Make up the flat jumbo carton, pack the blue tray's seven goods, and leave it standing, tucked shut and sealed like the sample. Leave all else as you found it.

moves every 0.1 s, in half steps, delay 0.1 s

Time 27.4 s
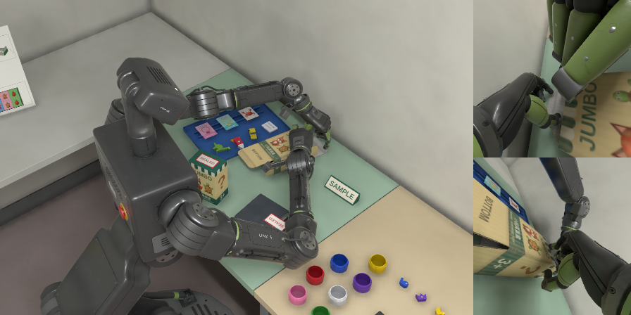C543 R552826615528580552489448585032t516514608i516579609m506544574r490540566l478539559e538801494 L565839634501600501409501541031t511485624i515421625m506456572r490459564l479461558e474788624

R512460495472510501500
R505466498481506502500
hold
R501498498
hold
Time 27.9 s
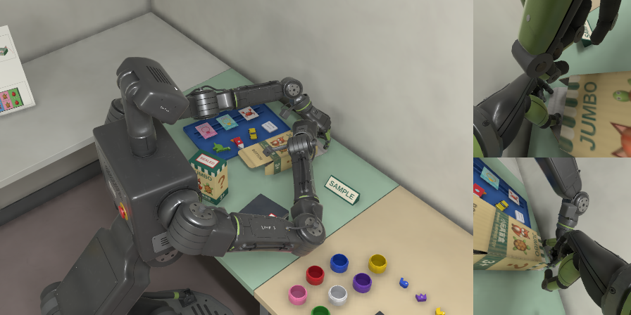C543 R554820613530589536495464593031t516515607i516579609m506544574r490540566l478539559e542793498 L565839634501600501409501541031t511484624i515421625m506456572r490459564l479461558e474788624

hold
hold
R502502501
R504504502
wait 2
L489516499
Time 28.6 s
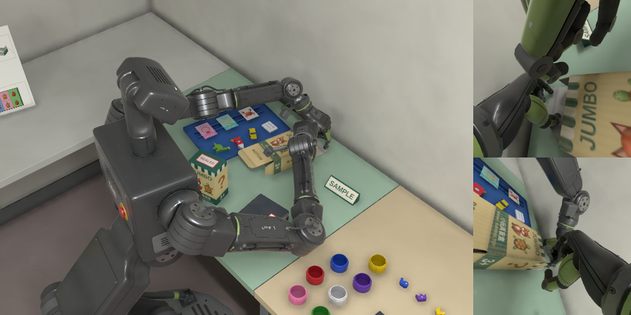C543 R555820613530589536495464593031t516515607i516579609m506544574r490540566l478539559e542793498 L565839634501600501409501541031t511484624i515421625m506456572r490459564l479461558e474788624

L489498499
R497498501 L492484498
R494494499498498499500 L494468499l500500501
R493492496498496499500 L496442500t501501500i500501500m500500502r500500502
R493490496497494501500 L494426504l500500501
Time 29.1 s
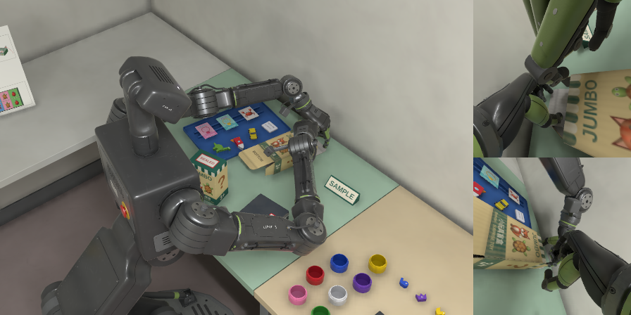C543 R555821614529589535494465593031t516515607i516579609m506544574r490540566l478539559e542793498 L564836634500600500409500541032t514485624i515419626m506456572r490459564l479461558e472787626

R489488499495492502500 L485420517l500500501
R485482499491490500500 L472424533t500501500
R479478501491486500500 L459428549
R477474502489482499500 L449434559
R477474502488482501500 L448436561
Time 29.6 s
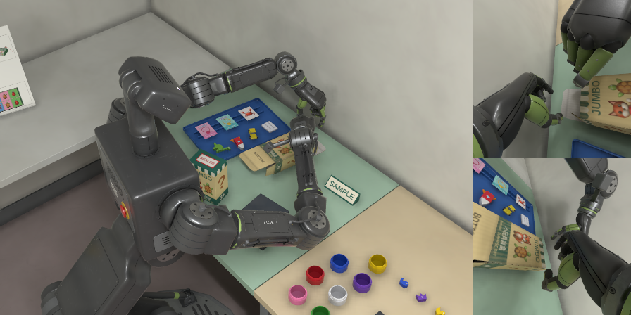C543 R551817614526591533486470594031t516515607i516579609m506544574r490540566l478539559e544788499 L559817641500600500409500541033t515486624i515420626m506456574r490459566l479461560e468781633

R479472502488482501500 L450436553501502498500
R484478501490484502500 L458440533504508493500
R485484499491488500500 L470446510509514487500e466486523
R487490498493490501500 L481452484512518481500
R487492498496490500500 L488454467514520478500
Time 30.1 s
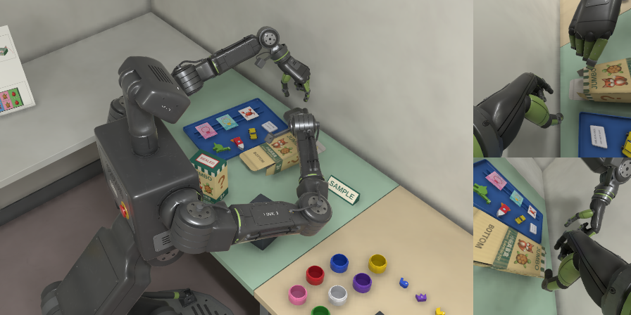C543 R546812615521594527472479594031t516515607i516579609m506544574r490540566l478539559e545780504 L547801653506600503411504546033t515486624i515420626m506456574r490459566l479461560e458775640

R489494499496492500500 L492456458513522475500
R489494499496492500500 L493454456514524473500
R491494500496492500500 L492456458515524476500
R491494500496492500500 L492456458515524476500
R489494499495494502500 L493458461513524475500
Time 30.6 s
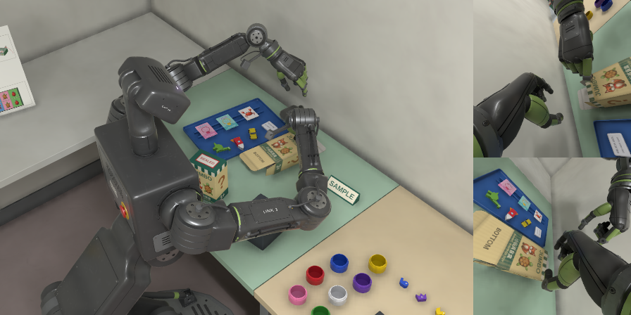C543 R543810615519595525464484592031t516515607i516579609m506544574r490540566l478539559e545778506 L546789644530595513425515565033t515486624i515420626m506456574r490459566l479461560e450777643

R489494499495494502500 L493456461514524473500
R489494499496492500500 L492456458515524474500
R489494499496492500500 L492458458515524476500
R489494499496492500500 L493458461513524475500
R492494498496492500500 L493458461514522473500
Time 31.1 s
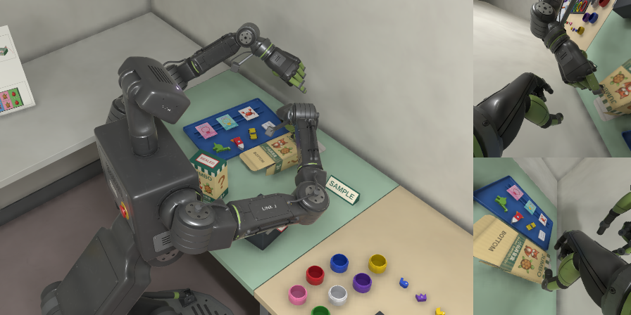C543 R540809615517596521458488590031t516515607i516579609m506544574r490540566l478539559e544776509 L546778633554583516446519582033t515486624i515420626m506456574r490459566l479461560e446779644

R491494500496492500500 L493458461514522473500
R489494499494492499500 L493458461515524476500
R489494499496492500500 L495456461515524476500
R489494499496492500500 L496456460515524474500
R489494499496492500500 L493458461514524473500
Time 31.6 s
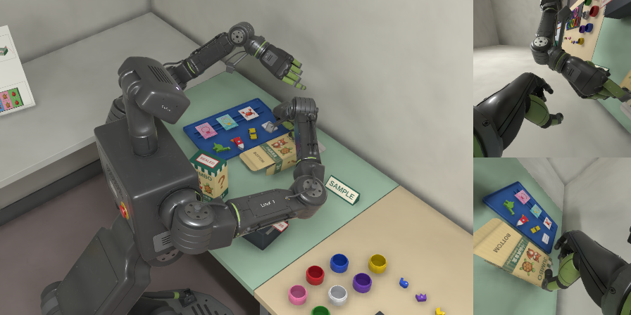C543 R538808616516597518451492587031t516515607i516579609m506544574r490540566l478539559e542774513 L545766623575565513469517594033t515486624i515420626m506456574r490459566l479461560e446781644

R489494499496492500500 L493460461513524475500
R491494500496492500500 L495458461515524476500
R489494499496492500500 L495458461515524474500
R489496499493494501500e494480515 L496460464515522476500
R491496500495494502500e496478512 L495464466512520477500
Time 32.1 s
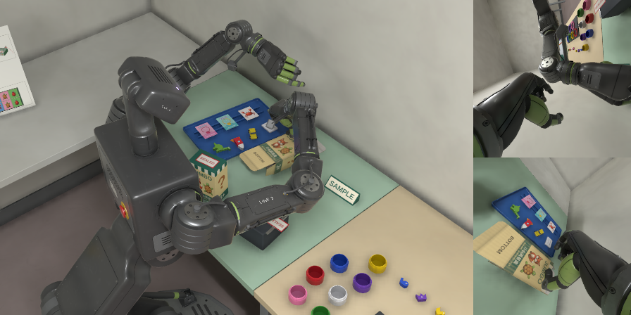C543 R535807616514598515444496583031t516515607i516579609m506544574r490540566l478539559e541773516 L545754613589545502494508600033t515486624i515420626m506456574r490459566l479461560e449781642

R494494499497494501500e497482510 L496470473509516482500
R495496497498496499500e498488508 L498480481505510489500
Re499492502 L501488489503504495500
hold
hold
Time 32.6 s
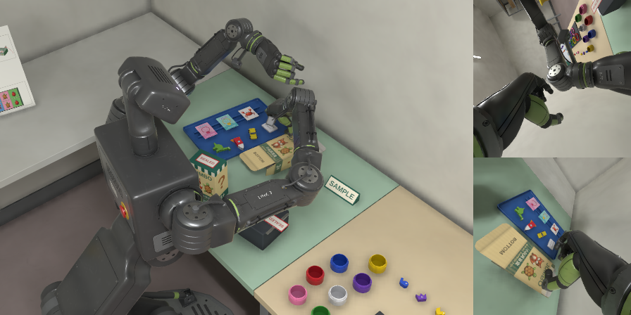C543 R534807616514598512441498581031t516515607i516579609m506544574r490540566l478539559e541768518 L545748607594532493507500600033t515486624i515420626m506456574r490459566l479461560e452781641

hold
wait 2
R496496494
hold
L498498495
hold
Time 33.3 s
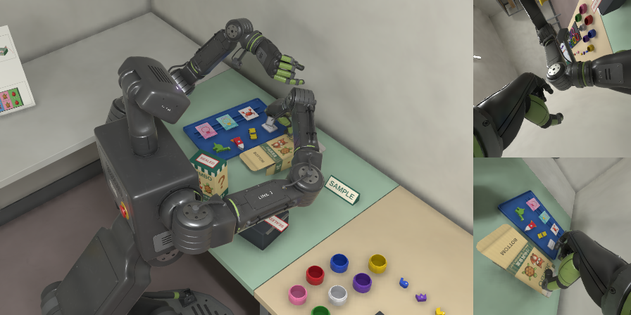C543 R533807616514598512441498581031t516515607i516579609m506544574r490540566l478539559e541768517 L545748607594532493507500600033t515486624i515420626m506456574r490459566l479461560e452781641

hold
L499498497
R500498496 B500500501
R504498493500502500500 L499498497 B500500503
R505498489 B500500505
R508498488500502500500 B500500507
R510498485500504500500 B500500509
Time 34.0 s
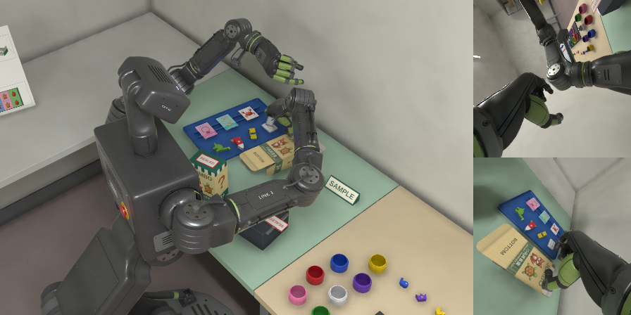C543 R533807616514598512441498581031t516515607i516579609m506544574r490540566l478539559e541768517 L544748608594532494506500600033t515486624i515420626m506456574r490459566l479461560e451781641

R512496482500504500500 B500500510
R514496478500506500500 B500500512
R519498478500506500500 B501500514
R518498476500506500500 B501500516
R522498474500508500500 B500500518
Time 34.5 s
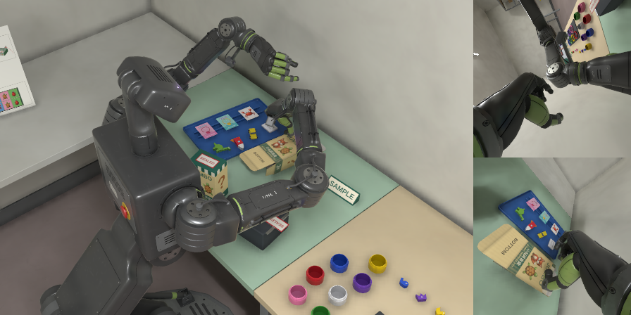C543 R534807616514598512441498581031t516515607i516579609m506544574r490540566l478539559e544769517 L540748612595532498502500600033t515486624i515420626m506456574r490459566l479461560e446781642

R524498472500508500500 B500500519
R523496470500508500500 B500500520
R526498467500508500500 B501500521
R527498465500508500500 B501500522
R528498466500508500500e517496468 B501500523
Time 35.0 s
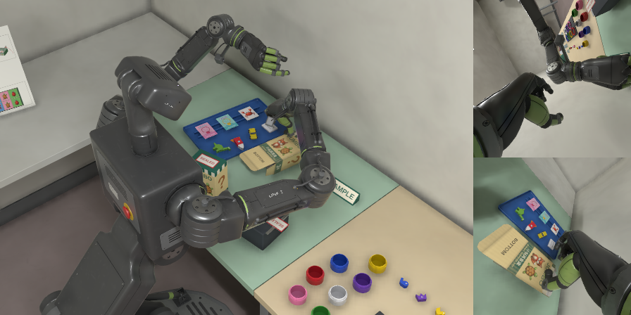C543 R534807615514598512442498581031t516515607i516579609m506544574r490540566l478539559e549770517 L533748619595532505495500600033t515486624i515420626m506456574r490459566l479461560e437782642

R530500465500510500500 B500500524
R529498464500510500500 B500501524
R529496465500510500500 B500501524
R530496465500510500500 B501500524
R529500464500510500500 B501500524
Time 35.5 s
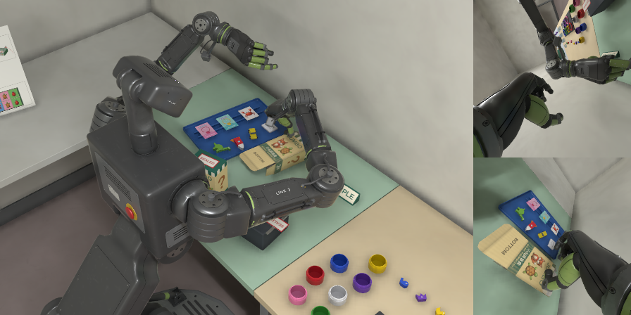C543 R534807616514598512442498581031t516515607i516579609m506544574r490540566l478539559e554769517 L524748627594532513486500599033t515486624i515420626m506456574r490459566l479461560e426781641

R531500463500510500500 B501500524
R529498464500508500500 B500500523
R525496466500508500500 B500500523
R526498467500508500500 B500500522
R527498470500508500500 B501500521
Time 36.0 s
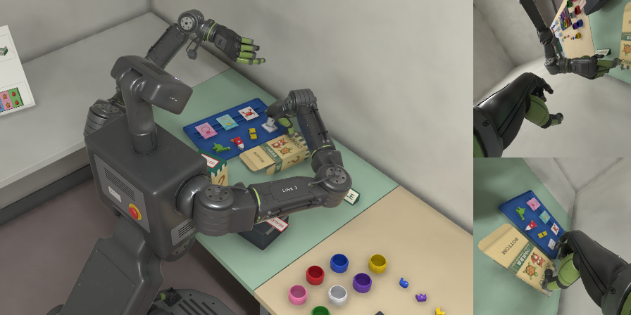C543 R534807615514598512441498581031t516515607i516579609m506544574r490540566l478539559e559770518 L515748635592532522477500597033t515486624i515420626m506456574r490459566l479461560e416781640

R526498472500508500500e513492470 B501500520
R525498474500508500500e512492472 B500500519
R522498474500508500500 B500500517
R518498475500506500500 B500500516
R516498478500506500500 B500500514
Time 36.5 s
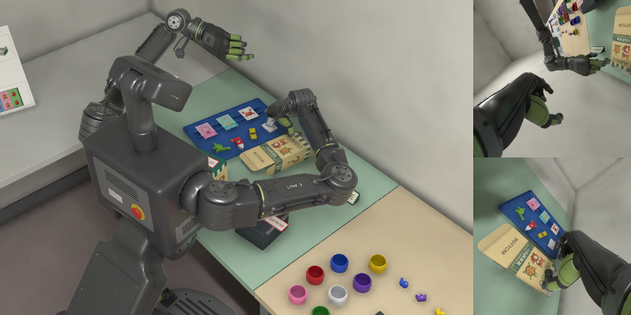C543 R534807616514598512442498581031t516515607i516579609m506544574r490540566l478539559e563769519 L507748640590533528471500596033t515486624i515420626m506456574r490459566l479461560e407782638

R516498481 B500500513
R514498483500504500500 B501500510
R510498487 B501500509
R508498491500504500500 B500500507
R505498491 B500500505
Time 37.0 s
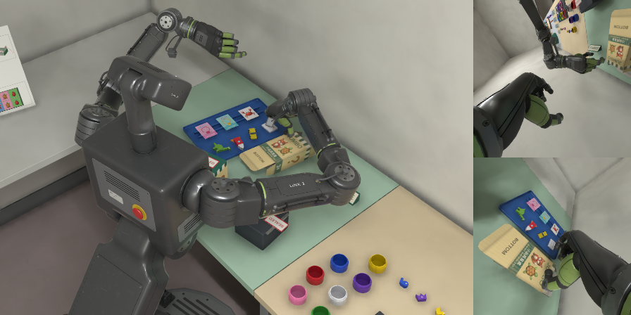C543 R534807616514598512441498581031t516515607i516579609m506544574r490540566l478539559e564770519 L501748643589532532466500594033t515486624i515420626m506456574r490459566l479461560e402782636

hold
hold
hold
R501502502498500504500
R502506503495500509500
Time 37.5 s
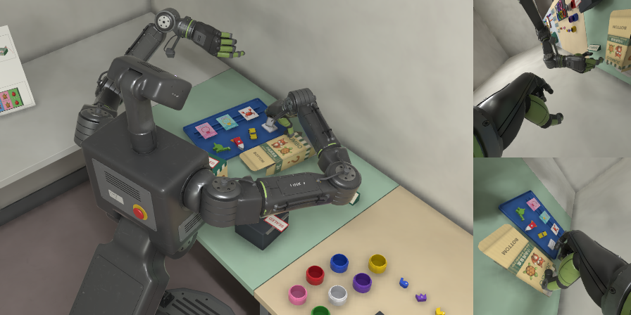C543 R534807615514598512442498581031t516515607i516579609m506544574r490540566l478539559e565770519 L500748643589532533465500594033t515486624i515420626m506456574r490459566l479461560e401782636

R506512508491500517500
R510516513489500524500
R512520516485500527500
R512522516485498527500
R512522516485498527500
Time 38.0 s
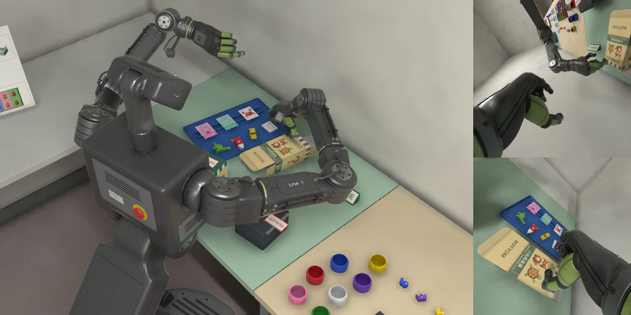C543 R535811618497600502442496581031t516515607i516579609m506544574r490540566l478539559e562773524 L500748643589532533465500594033t515486624i515420626m506456574r490459566l479461560e401782636

R511520514487500526500
R507514509491500520500
R504508505493500513500
R501502502
hold
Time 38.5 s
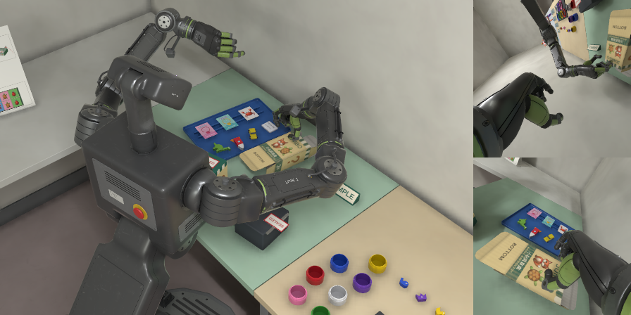C543 R537816621476597491442493581031t516515607i516579609m506544574r490540566l478539559e558776532 L500748643589532533465500594033t515486624i515420626m506456574r490459566l479461560e401782636

hold
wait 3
R500498500
hold
hold
hold
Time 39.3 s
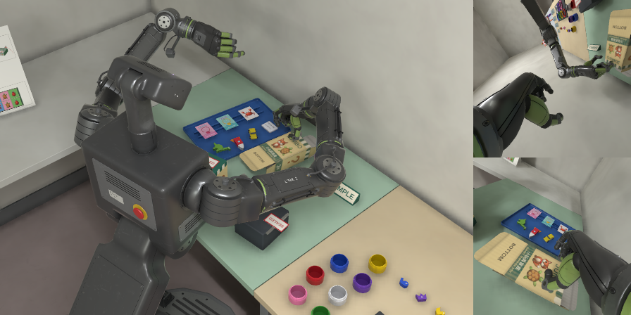C543 R537816621476597491443493582031t516515607i516579609m506544574r490540566l478539559e557776533 L500748643589532533465500594033t515486624i515420626m506456574r490459566l479461560e401782636

Rt500499502i500503501m500500501
Rt501491509i500514505m499504513r500499505l501499501
Rt501476511i501533504m498525533r498509529l501499516
Rt500462505i504543498m498565537r496544547l497519540
Rt498459491i505532495m499578520r493581535l492562539
Rt497472488i504518494m500557502r498579509l488583509
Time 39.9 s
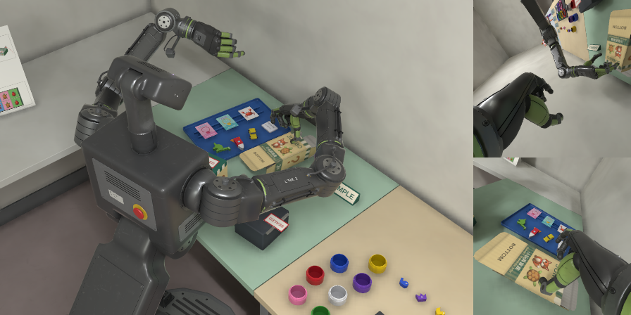C543 R537816621476597491442493582083t517492619i517611613m504568609r488549597l479539579e557776533 L500748643589532533465500594033t515486624i515420626m506456574r490459566l479461560e401782636

Rt499486491i502507497m500526494r502549491l494563487
Rt500493494i501504498m500511495r503519491l499527483
Rt501498497m500506497l501508491
R501498489501500502500t500507506i500488509m500490509r501489509l503490509
R500500472505500506500t500512509i500488510m500488510r500488510
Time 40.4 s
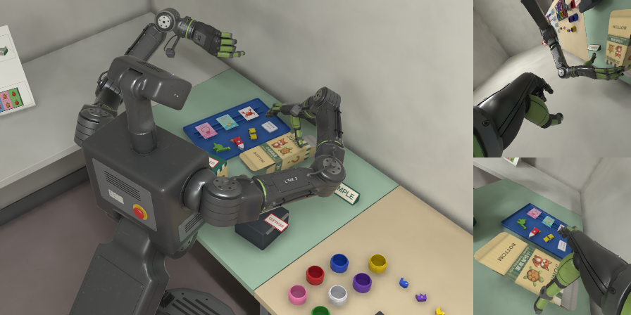C543 R537816621476597491442493582096t515464607i521630607m504628609r487629606l470621588e557776533 L500748643589532533465500594033t515486624i515420626m506456574r490459566l479461560e401782636

R501514469505500506500t500512509i500488510m500487510r500488509l501488510
R502536480t500509506i500488508m500487508r500488508l500490507
R501550494t500505503i500486508m500487507r500488507l500487508
R500556500t500504502i500486506m500487504r500488505l500490505
R498544501t500504502i500486504m500487502r500487502l500490505e492514506
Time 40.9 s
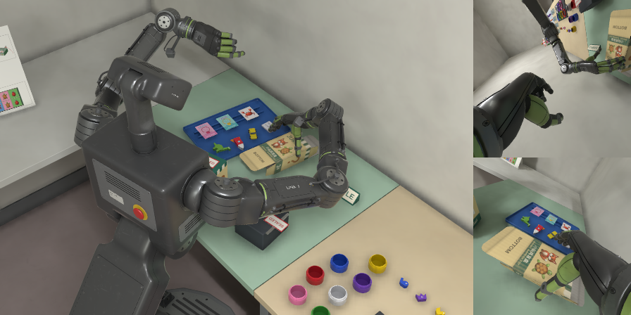C543 R537823617473596493443490581096t515478618i521611622m504610624r487611620l472602604e558782527 L500748643589532533465500594033t515486624i515420626m506456574r490459566l479461560e401782636

R499526498t500507503i500490501m500488500r500488500l500490503
R499512496t500508504i500487500m500488500r500488500l500501500
Rt500501500i500492500m500488500r500488500
Rt499507502i500499501m500501500r500499500l500502499
R499502498t499516504i500498501m500501500r500499500
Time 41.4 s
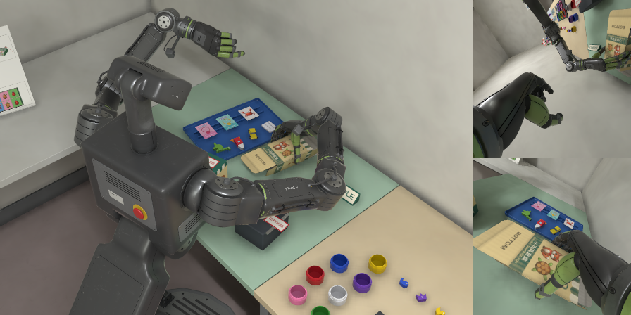C543 R537830617473596493443490581096t516478619i521595625m504595625r487593621l472594607e557784528 L500748643589532533465500594033t515486624i515420626m506456574r490459566l479461560e401782636

Rt498520505i500496501m500499500
Rt498514503i500491501m500495500
Rt496510502i500489502m500493500l499500500
hold
Rt495509501
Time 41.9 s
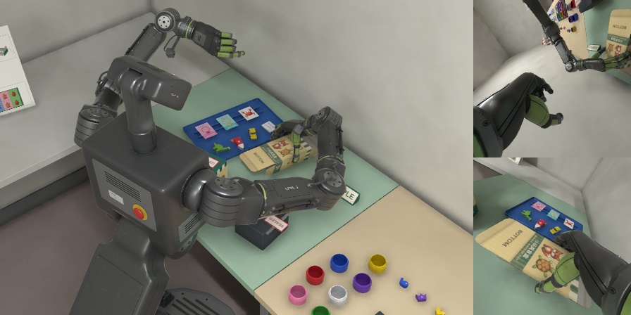C543 R537830617473596493443490581096t518487622i521599625m504599625r487597621l473594608e557784528 L500748643589532533465500594033t515486624i515420626m506456574r490459566l479461560e401782636

hold
Rt494509502r501495501
hold
hold
Rt493510502r501496501l500499500
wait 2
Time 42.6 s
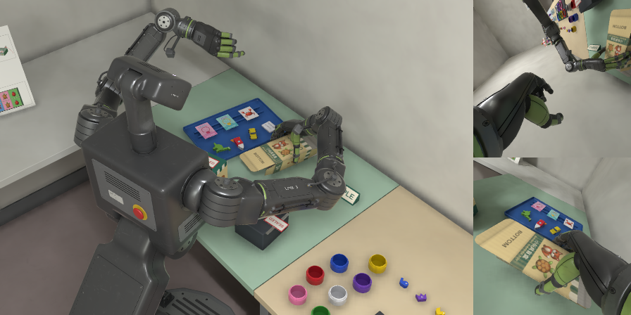C543 R537830617473596493443490581096t516485622i521598625m504598625r488596622l473593608e557784528 L500748643589532533465500594033t515486624i515420626m506456574r490459566l479461560e401782636

R500494497500500503500m501493500r501498500 Lt500512500i500488500
R499480496 Lt500523500i500480500
R499454496501502504500 Lt500522499i500481499
R501434494502504506500 Li500488498
R505420491503506510500m500496500r500498500
R510418487504510518500
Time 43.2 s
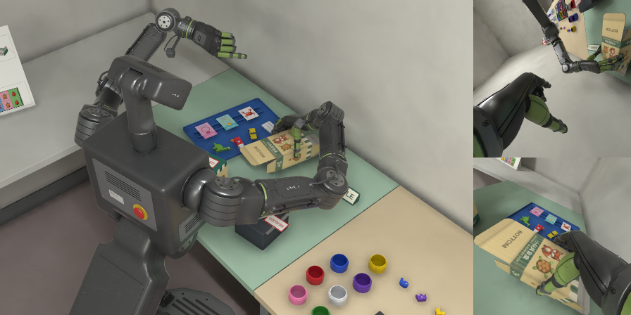C543 R537821617470595494445488582096t514485622i521597626m504596625r488595622l473593608e559781526 L500748643589532533465500594066t515509624i515400626m506456574r490459566l479461560e401782636

R516416482504514525500t496510501e517480474
R523416477505518529500
R525418473505520532500
R523422471505522532500t497507501r499498500l499498501 L502498496
R523434474506522533500 L505500493
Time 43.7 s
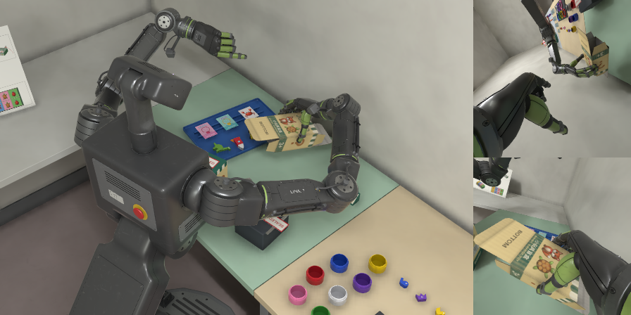C543 R541799613449586503461474588095t514487622i521597626m504596625r488595622l473593608e564777518 L500748643589532533465500594068t515510623i515399625m506456574r490459566l479461560e401782636

R523448474506520533500 L511504491
R521470475505520532500 L518508488
R521486475505520532500 L526510485
R520496477506520533500 L529510482
R520496477506520533500 L530510484
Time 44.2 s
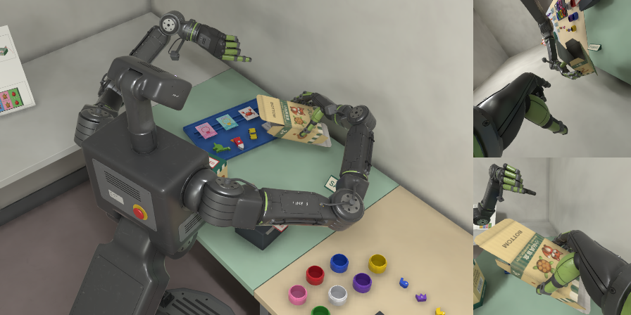C543 R547787607428567519489462592095t514486622i521597625m504596625r487595622l473594608e566781505 L504750641589532533465500594068t515510623i515399625m506456574r490459566l479461560e404783636

R519496475505520532500t498507501r500497500l500497501 L528510483502500499500
R517496476505520532500e494520454 L529514482
R512496480504516528500 L537516479
R509498485503512520500 L547518476
R505498491501508512500 L554522472502502499500
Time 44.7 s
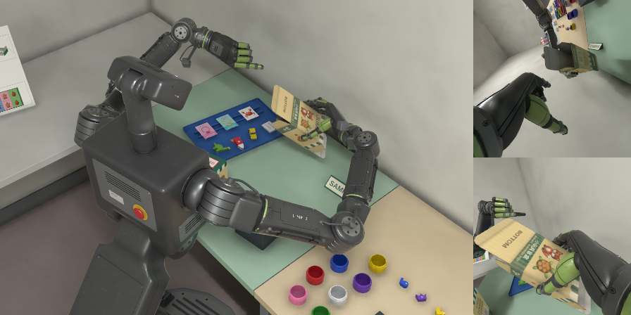C543 R552786602418545535516459590095t515486621i521597626m504596625r487595621l473593608e564787493 L512753637589532533465500594068t515510623i515399625m506456574r490459566l479461560e410784635

R500498497501504504500 L558524470
L546520474
R497498500 L529514482
L511506491
Rt498508502
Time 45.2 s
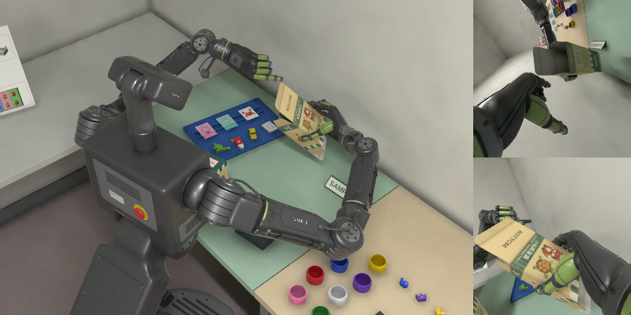C543 R554786601417538540524459588095t515486621i521597626m504596625r487595621l473593608e564789491 L526759631589532533466499594068t515510623i515399625m506456574r490459566l479461560e419787632

hold
hold
hold
hold
L497498502
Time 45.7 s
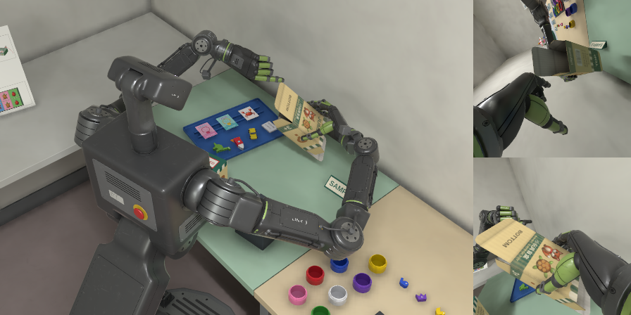C543 R554786601417538540524459588096t515486622i521598625m504596625r487595621l473593608e564789491 L527760630589531533466499594068t515510623i515399625m506456574r490459566l479461560e420787632

R494498499 L495496504
L494496502
R496498501
hold
hold
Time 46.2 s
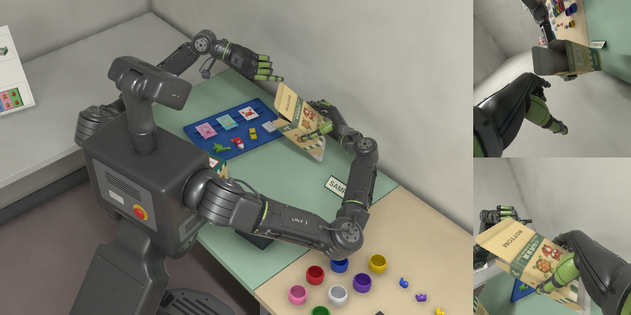C543 R553786601417538540524459588096t516486622i521598625m504596625r487595621l473593608e564789491 L527760631589531533466499594068t515510623i515399625m506456574r490459566l479461560e419787632

L509524498499496498500
L519546495499494498500
L515546480
L505532468
R496496498 L497522461
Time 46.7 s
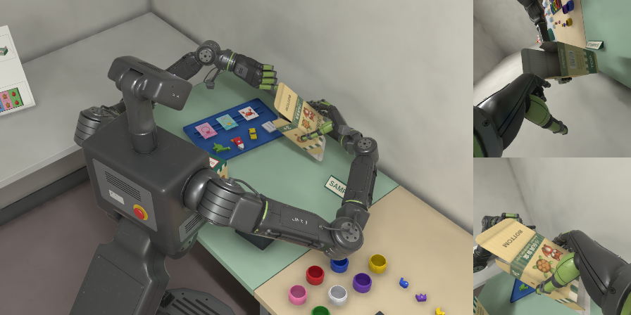C543 R553786601417538540524459588096t516486622i521598625m504596625r487595621l473593608e564789491 L530768628588531535463500593068t515510623i515399625m506456574r490459566l479461560e420791630

L493520459
L501524469
L514530482i501495498
L522532493i502493498
L526528500
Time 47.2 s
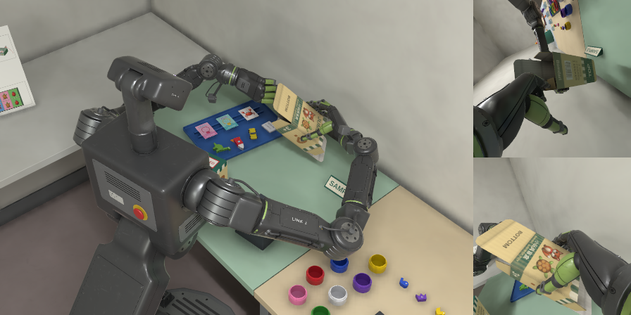C543 R553786601417538540524459588096t515486622i520598625m504596625r487594621l473594607e564789491 L532775621588531535463500593068t515510623i514400625m506456574r490459566l479461560e419796628

L515516503i502494498
L500500500
L475478491
L454460483i500499499
L437454463i499499500
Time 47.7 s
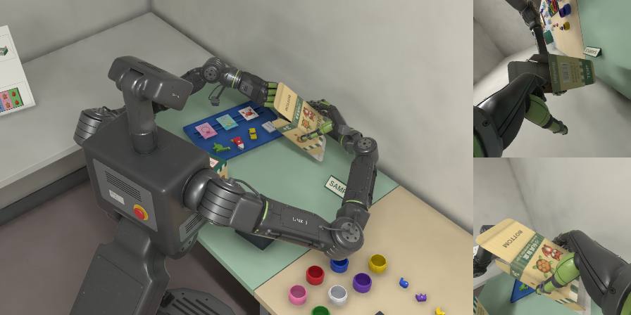C543 R553786601417538540524459588096t515486622i520598625m504596625r487595621l473594608e564789491 L532775620588531535463500593070t515510623i516396624m506456574r490459566l479461560e420797627

L433462438i499500500
L443486418
L459510410
L487530426
L511538459
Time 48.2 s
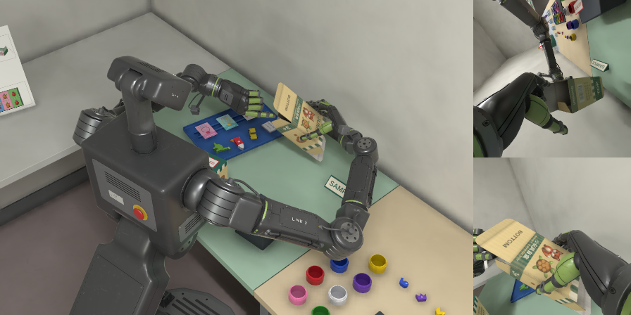C543 R553786601417538540524459588096t515486622i520598625m504596625r487595621l473594608e564789491 L519772601588531535463500593069t515510623i515396624m506456574r490459566l479461560e414798628

L524526504
L528508539
L528504545
L527510537
L530520525
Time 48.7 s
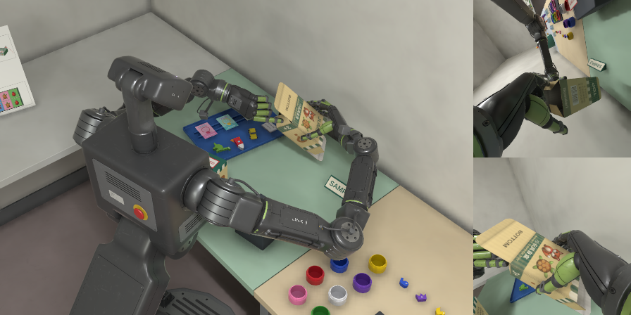C543 R553786601417538540524459588096t515486622i520598625m504597625r487595621l473594608e564789491 L526777605588531535464500593070t515510623i515395624m506456574r490459566l479461560e416800626

L530524515i500502501
L518516506
L501500502
L476474499i501500500
L458454498
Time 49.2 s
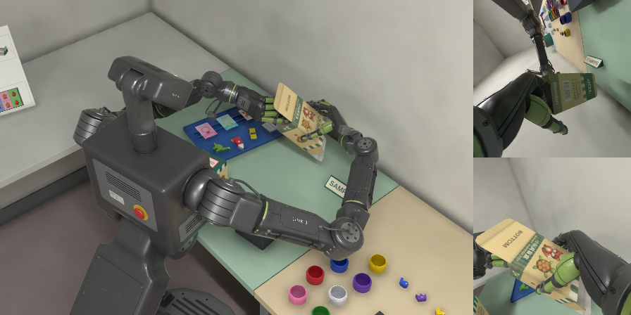C543 R553786601416538540523459588096t515486622i520598625m504596625r487595621l473594607e564789491 L531781608588531535464500593069t515510623i515397625m506456574r490459566l479461560e418801625

L454452500493496501500
L458458505485494504500i500499500
L449452510477492506500
L442438507469490506500
L456434499463488509500
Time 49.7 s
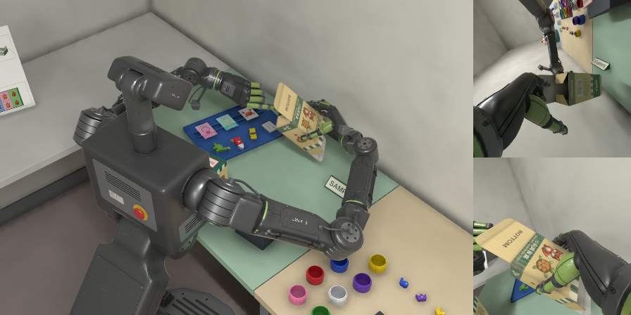C543 R553786601417538540524459588096t515486622i520598625m504596625r487595621l473594607e564789491 L518768609586538535459511590069t515510623i515396624m506456574r490459566l479461560e413796629

L484436487459486509500
L522442470455484510500
L551446457450482511500e597472490
L563448450449482513500e605472481
R499498498 L564448449449482513500e598466476
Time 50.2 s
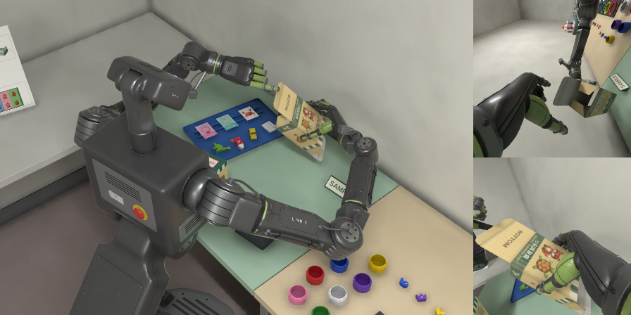C543 R553786601417538540524459588096t515486622i520598625m504596625r487595621l473594607e564789491 L520755604578556528446538575069t515510623i515396624m506456574r490459566l479461560e424789631

L560448450449482513500e576444486
L557450453450482511500e553430496
L547458463459484509500e536434500
L536474474471488505500e524448499
L531504488484494502500e502472506
